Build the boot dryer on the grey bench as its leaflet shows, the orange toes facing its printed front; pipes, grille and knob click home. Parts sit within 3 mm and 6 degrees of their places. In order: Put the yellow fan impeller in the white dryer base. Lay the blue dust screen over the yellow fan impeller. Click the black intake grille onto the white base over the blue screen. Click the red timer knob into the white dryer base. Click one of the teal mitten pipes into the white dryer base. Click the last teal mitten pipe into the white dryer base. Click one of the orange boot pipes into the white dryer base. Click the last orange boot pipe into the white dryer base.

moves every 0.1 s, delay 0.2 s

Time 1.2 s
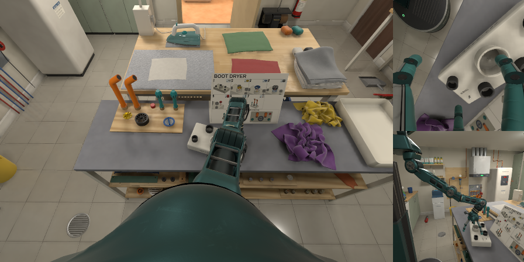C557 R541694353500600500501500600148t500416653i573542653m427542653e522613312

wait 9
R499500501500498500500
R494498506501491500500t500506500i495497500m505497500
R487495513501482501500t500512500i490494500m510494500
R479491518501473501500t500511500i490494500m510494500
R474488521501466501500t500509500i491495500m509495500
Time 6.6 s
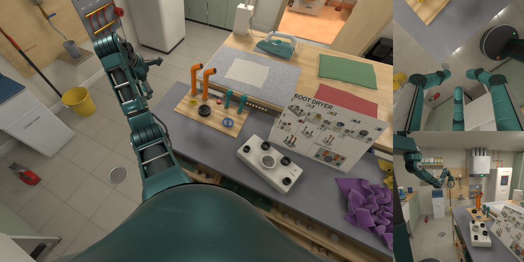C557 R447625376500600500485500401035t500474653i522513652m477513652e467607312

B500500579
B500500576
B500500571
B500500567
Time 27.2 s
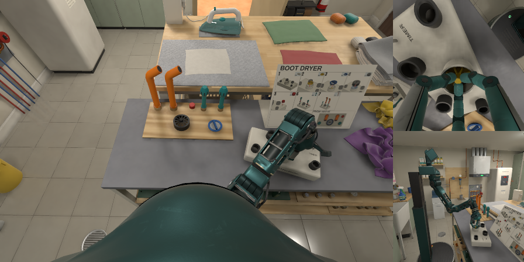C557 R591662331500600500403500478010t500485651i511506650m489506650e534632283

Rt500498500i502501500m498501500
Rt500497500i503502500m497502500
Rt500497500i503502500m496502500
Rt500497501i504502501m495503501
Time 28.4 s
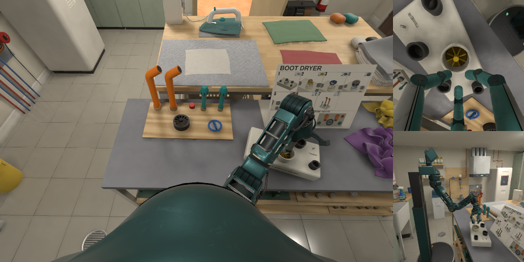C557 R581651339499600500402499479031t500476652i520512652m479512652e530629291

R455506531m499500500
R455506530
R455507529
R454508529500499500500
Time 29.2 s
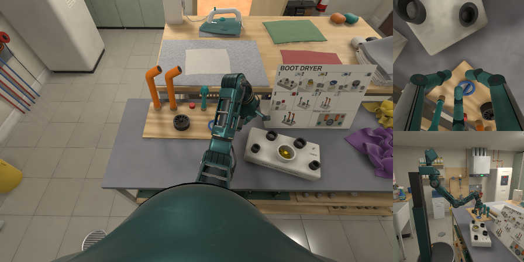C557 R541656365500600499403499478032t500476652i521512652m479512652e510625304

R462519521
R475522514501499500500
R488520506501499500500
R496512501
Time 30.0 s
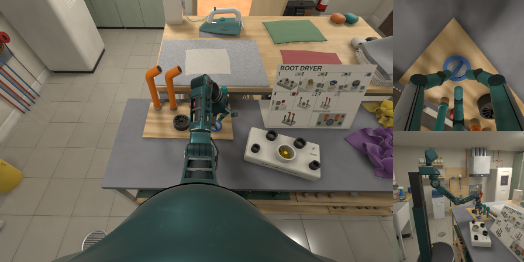C557 R522668376500600500403500474032t500476652i521512652m479512652e502623307

hold
R501499501
hold
hold
hold
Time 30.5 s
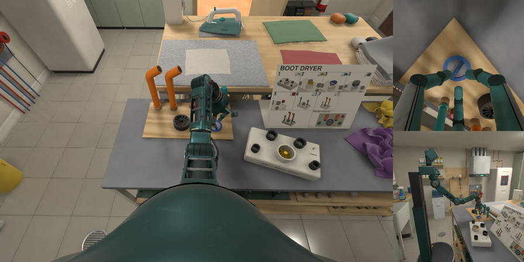C557 R522668376500600500403500474032t500476652i521512652m479512652e502623307

R500508499t500502500i498499500m503499500
R500516499t500503499i496498499m504498499
R500519499t500502500i499499500m501499500
R500517501t500502499i498499499m502499499
R500514500t500505499i495497498m506497498
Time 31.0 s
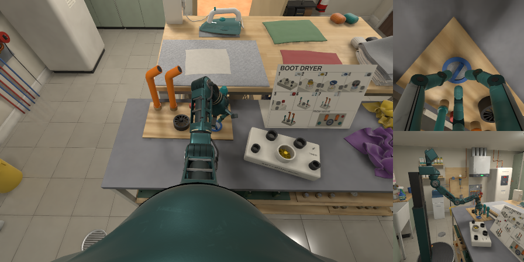C557 R522672376500600500403500474027t500478652i519511652m481511652e502624306

R500510500t500504501i497498501m503498501
R500505500t500503501
Rt500502501i499499501m501499501
Rt500501500m501500500
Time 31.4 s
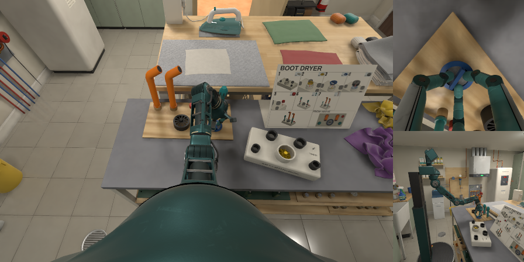C557 R522677376500600500403500474018t500483652i515509652m485509652e502624306

Rt500504499i495497498m505497498
Rt500507497i491495496m509495496
Rt500508497i490494495m510494495
R500497499t500506497
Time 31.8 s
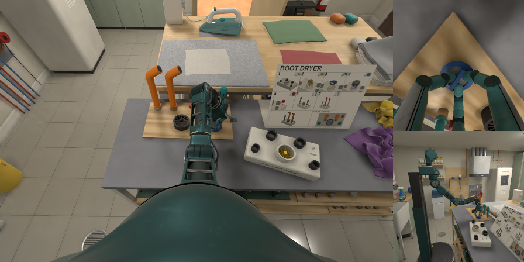C557 R522677376500600500403500474016t500484652i514508652m486508652e502624306

R500491499t500507497
R500484500t500508496m505497497
R500481500t500508497i494497497m506497497
R500487500
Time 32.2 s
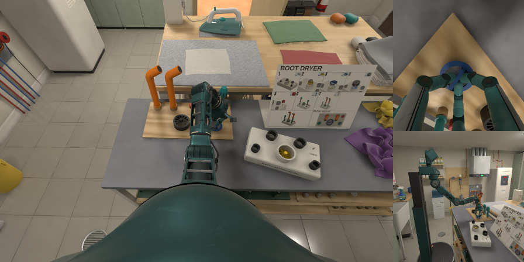C557 R522676376500600500403500474008t500485652i509505650m490505650e502624305

hold
hold
hold
R507490497
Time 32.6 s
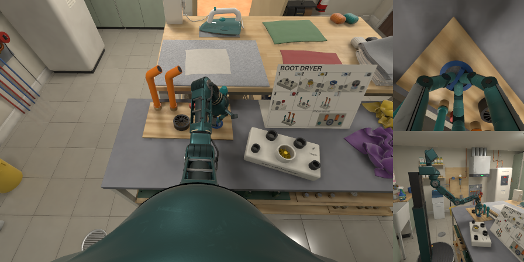C557 R522671376500600500403500474007t500485652i509505650m491505650e502624306

R516481493499501500500
R528479487499503500500
R538481482499503501500
R542483479499503501500
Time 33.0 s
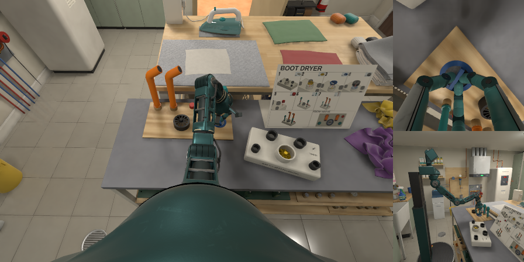C557 R529664373500600500403500476007t500485652i509505650m491505650e506624306

R543485477
R542485476499502500500
R542485475
R542486474499501500500
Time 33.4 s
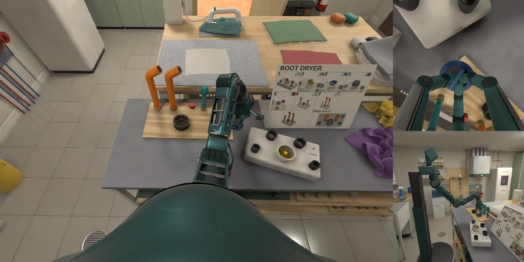C557 R547657363499600499402499480007t500485652i509505650m491505650e515626302

R541487473499501500500
R540488472
R540490471500500500500
R540493470
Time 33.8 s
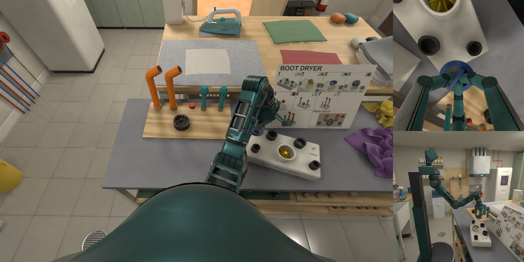C557 R565651351499600498402498481007t500485652i509505650m491505650e524627297

R540495469501499500500
R539498469501498499500
R536501470501498498500
R526509478
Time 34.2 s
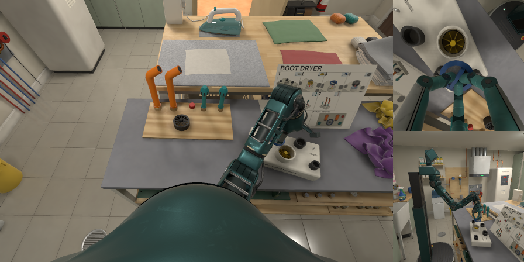C557 R583649338499600499402499479007t500485652i509505650m491505650e533628291

R515515487500499499500
R506511495
hold
hold
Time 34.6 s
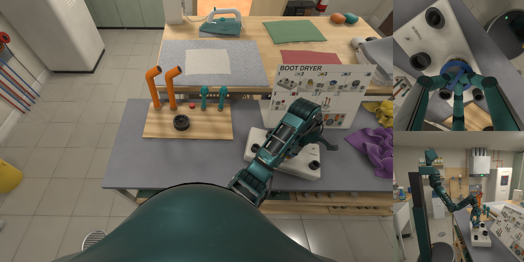C557 R591653331500600500403500478007t500485652i509505650m491505650e535630286

R499500500501500500500
hold
hold
R500506500
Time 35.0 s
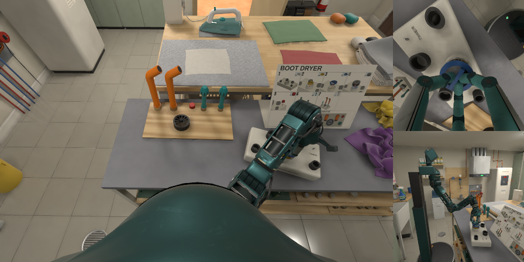C557 R591653331500600500403500478007t500485652i509505650m491505650e535630285

R500512500
R500513500
R500510500
R500506499
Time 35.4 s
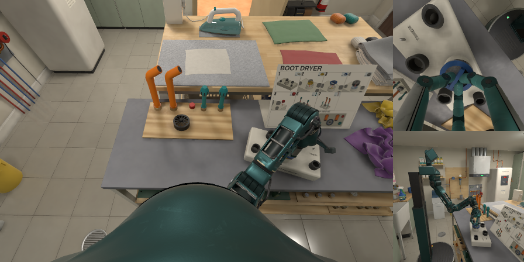C557 R591657331500600500403500478007t500485652i509505650m491505650e534631284

hold
hold
hold
R501501500t500504499i498499499m502499499
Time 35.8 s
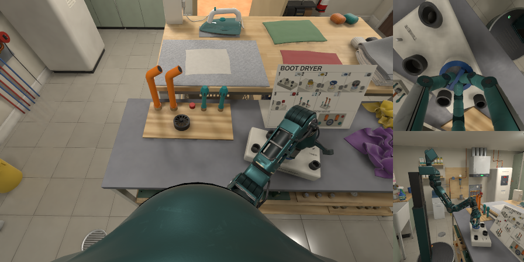C557 R591659331500600501403501478007t500485652i509505650m491505650e534632284

R501500501t500501500i499500500m500500501
Rt500499500i501500500m499500500
Rt500498500i501501500m499501500
R501500500t500498500i502501500m498501500
Rt500497500i503502500m497502500
Rt500491500i509505501m491505501
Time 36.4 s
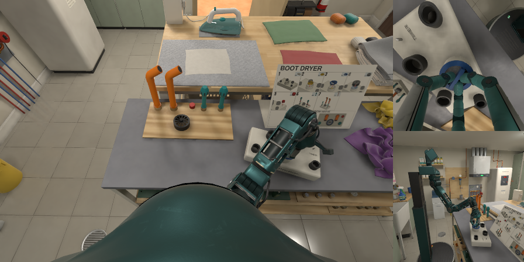C557 R591658331500600500403500478010t500484652i510506650m490506650e534632284

Rt500490500i512507502m488507502
Rt500494500i511506502m489506502
R499498500t500499500i505503501m495503501
R498488501
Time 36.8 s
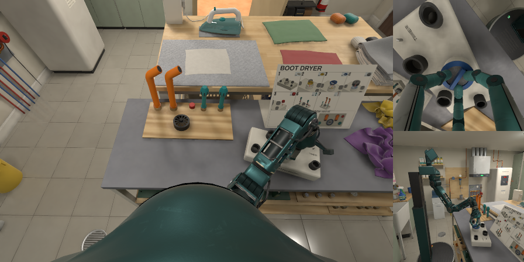C557 R591658331500600501403500478030t500475652i520511651m480511651e534631284

R494477504500498500500
R480476512499495500500t500499500
R464484521499492501500
R455492525499490501500t500498500i501501500m499501500
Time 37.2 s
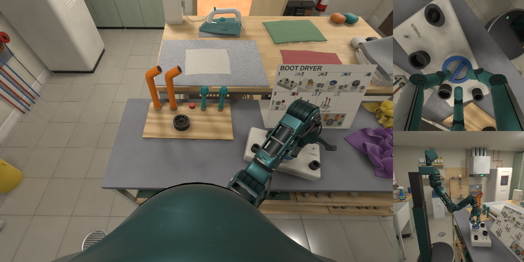C557 R587651333500600500403500474034t500475652i522513652m478513652e534630287

R452498526499489501500
R452500525499489501500
R453501524500488501500
R453501524500488501500
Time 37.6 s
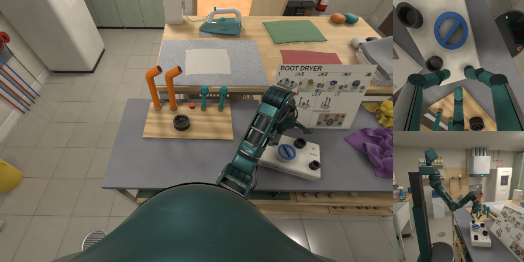C557 R567649344499600498409499459037t500473652i523513652m477513652e525631292

R453502524500488501500
R452502524500488500500
R452502523500487500500
R451502522501487501500
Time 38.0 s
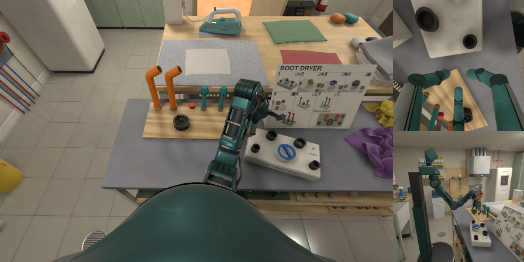C557 R546650355500600498418499443037t500473652i523513652m477513652e515631295

R451502521501488501500
R451503520500488500500
R451503520500487500500
R451504520500487501500
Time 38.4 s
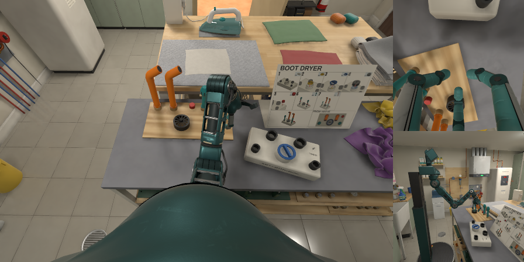C557 R524651364500600498430499428037t500473652i523513652m477513652e505630299

R450504519500488501500
R450504518501488501500
R450506518501487500500
R451509517501488500500
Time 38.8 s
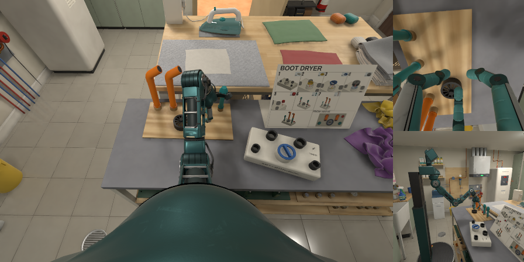C557 R502652373500600498445498416037t500473652i523513652m477513652e496627302

R455512515502489501500
R468517511502492501500
R482519506501496500500
R493513502501498500500
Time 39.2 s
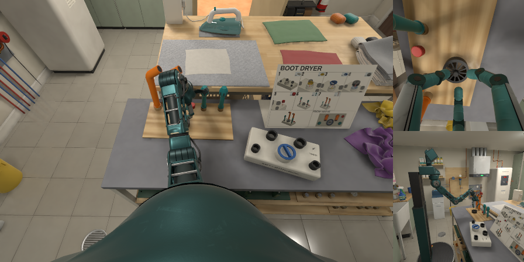C557 R484658379500600499460499409037t500473652i523513652m477513652e488625304

hold
hold
hold
R500508500t500502500i498499500m502499500
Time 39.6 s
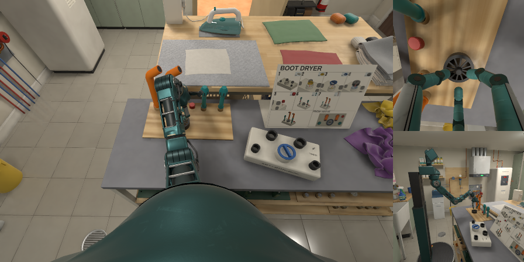C557 R482661380500600500461500408037t500473652i523513652m477513652e487626303

R500516500
R500519499t500507498i492495497m509495497
R500517500t500504500i497498500m503498500
R500514500t500508501i494497501m506497501
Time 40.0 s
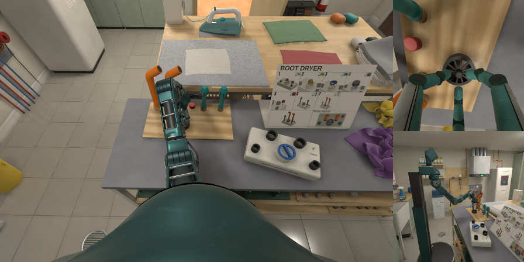C557 R482667380500600500461500408031t500476652i520512652m480512652e488627301

R500510500t500509501i493496502m507496502
Rt500503499i496498499m504498499
Rt500501500i499499500m501499500
Rt500502500i497498499m503498499
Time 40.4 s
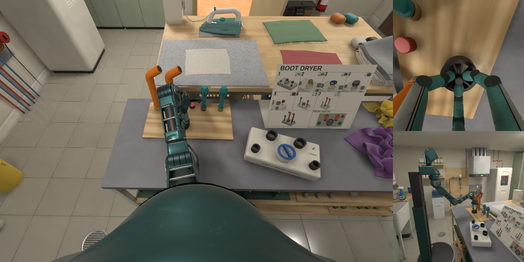C557 R481671380500600500461500408016t500484653i515509653m485508653e488628301

Rt500509497i489494495m511494495
Rt500514493i482490490m518490490
Rt500516492i479488487m521488487
R500496500t500515492
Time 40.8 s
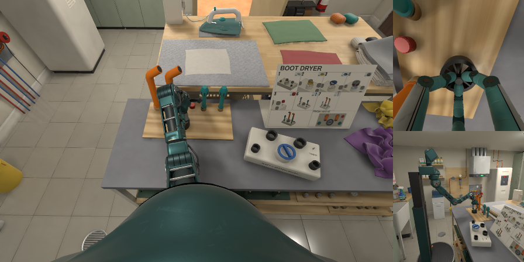C557 R482671380500600500461500408013t500486652i513508652m487508652e488628301

R500490500
R500483500
R500481500
R500486500
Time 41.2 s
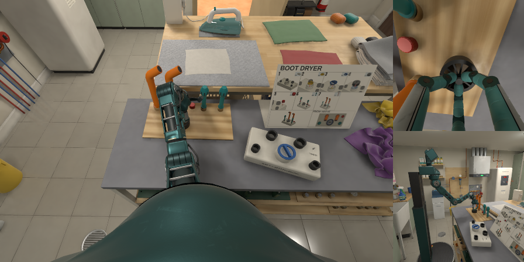C557 R482667380500600500461500408012t500487652i513507652m487507652e488627301

R500495500
hold
hold
R509491498499502500500
R520483494499505500500
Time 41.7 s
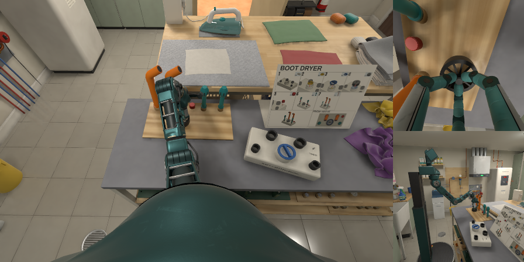C557 R482664380500600500461500408012t500487652i513507652m487507652e488627302

R533482490499508500500
R543486486499511500500
R547488484499512500500
R548489483499512500500
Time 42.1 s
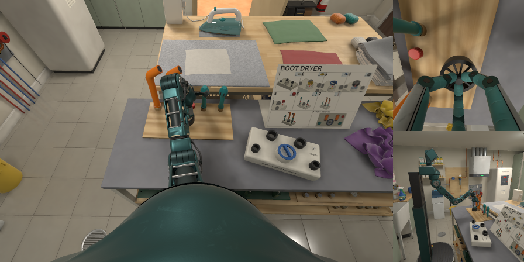C557 R492658377500600499453499412012t500487652i513507652m487507652e493628302

R548489483499512500500
R548489483499512500500
R548489482499512500500
R548490481499512499500
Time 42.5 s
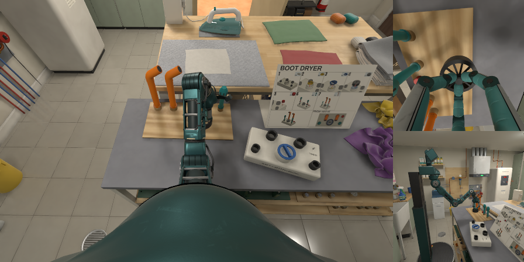C557 R513653369499600499437498422012t500487652i513507652m487507652e502629300

R548491481500512499500
R547491481500512500500
R547490480500512500500
R547490479500512499500
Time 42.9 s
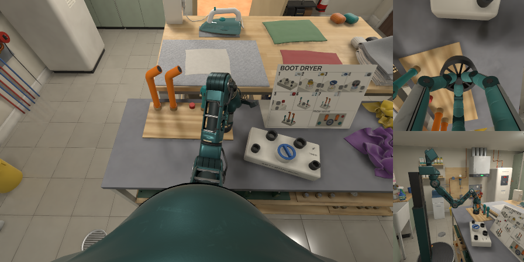C557 R534648361499600499424498435012t500487652i513507652m487507652e512630298

R546491478499512499500
R546491478499511499500
R546491478500511499500
R546492477500511500500
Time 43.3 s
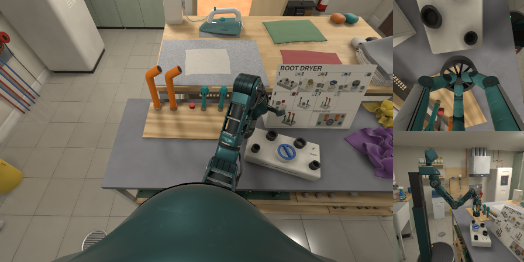C557 R555644351499600499414498450012t500487652i513507652m487507652e522628296

R545494476500511500500
R545495475500511499500
R545497475501510499500
R542501476501509499500
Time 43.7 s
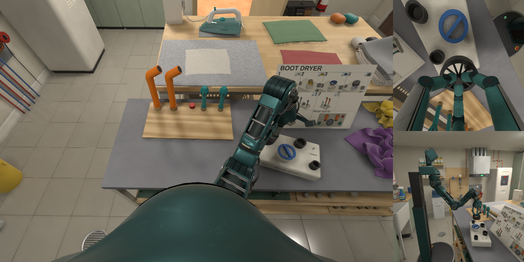C557 R575641341499600499406498465012t500487652i513507652m487507652e533626293

R532508482500507499500
R519513489500504499500
R508510495500502499500
Rt500513493i480490487m521489487
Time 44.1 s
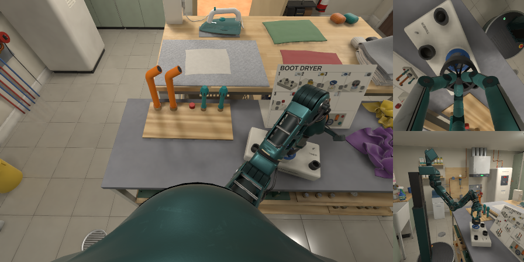C557 R590642333499600500403499476012t500487652i513507652m487507652e538625290

Ri480490487m521489487
Ri479490487m521489487
Ri480490487m521489487
Ri480490487m521489487
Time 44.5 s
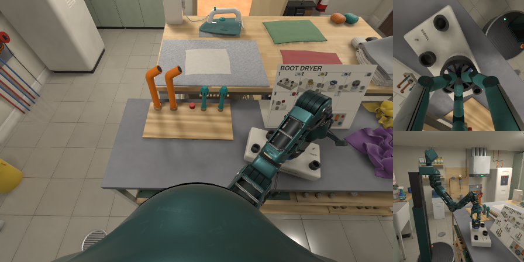C557 R592645331500600500403500477012t500487652i513507652m487507652e539626288

R500503500i480490487m521489487
R499510500i480490488m521489487
R499514499i480490488m521489487
R499513500i480490487m521489487
R500510500i480490487m521489487
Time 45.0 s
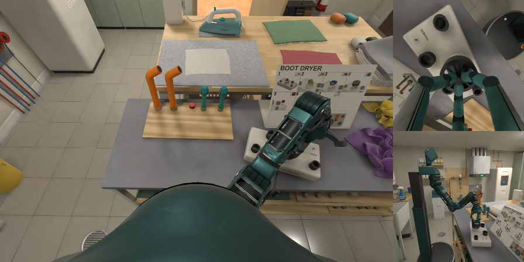C557 R592648331500600500403500477012t500487652i513507652m487507652e537628287

R500510500i480490488m521489487
R500510500i480490488m521489487
R500510500i480490488m521489487
R500507500i480490488m521489487
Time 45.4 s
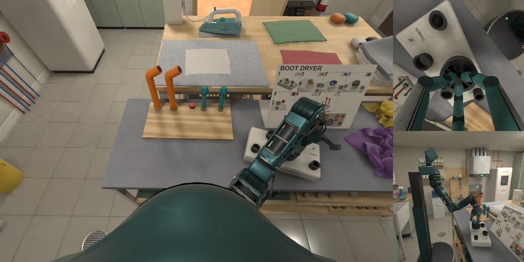C557 R592653331500600500403500477012t500487652i513507652m487507652e536629286

R500505500i480490487m521490487
R500505500i480490487m521490487
Ri480490488m521490487
Ri480490488m521490487
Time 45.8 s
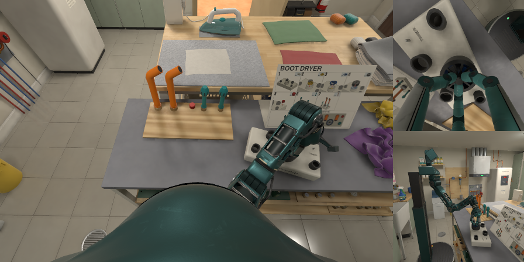C557 R592654331500600500403500477012t500487652i513507652m487507652e536630286

R500503500i480490488m521490487
R500499500i480490488m521490487
R500497500i480490488m521490487
Ri479490487m521490487
Ri479490487m521490487
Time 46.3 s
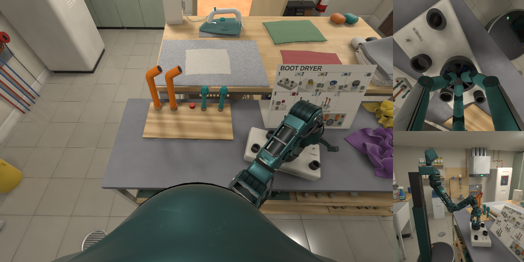C557 R592654331500600500403500477012t500487652i513507652m487507652e536630285

Ri479490487m521490487
Ri479490487m521490487
R500498500t500507497i489495495m511495495
R501499500t500499500i499500500m501500500
R501500500i501500500m499500500
Rt500498499i501501499m499501499
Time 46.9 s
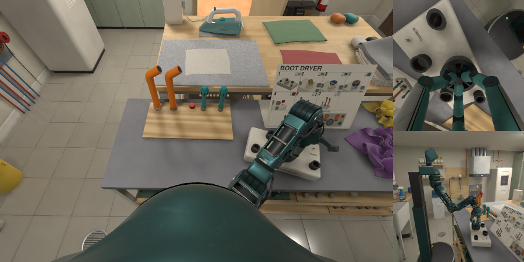C557 R592654331500600500403500477013t500486652i514508652m487508652e536630285

Ri501501499m499501499
Rt500497500i502501499m498501499
Rt500492501i506504500m494504500
hold
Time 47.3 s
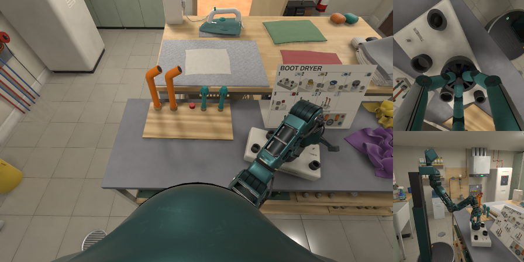C557 R592654331500600500403500477017t500484651i516509652m485509652e536629285

R499500500t500494501i504502501
R498501500
hold
hold
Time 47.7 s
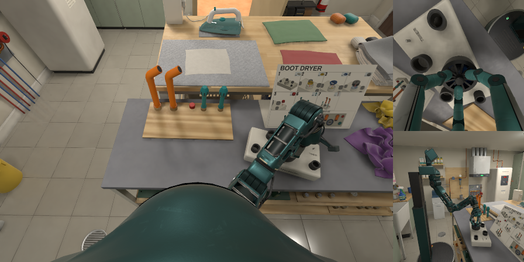C557 R592654331500600500403500477031t500476652i521512652m479512652e536630285

hold
R499487500t500496500i503502500m498501500
R495475502500498500500i504502500
R481474513500493500500t500492500i508504500m493504500
R464482522499488500500t500493500m493504500
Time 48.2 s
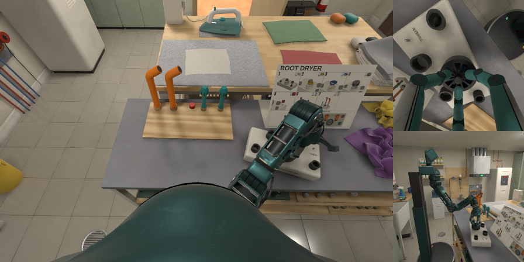C557 R591650331500600500403500477035t500474653i522513652m478513652e537628287

R456490527499485500500
R454497528499484500500
R453500527500484500500
R453501527500484500500
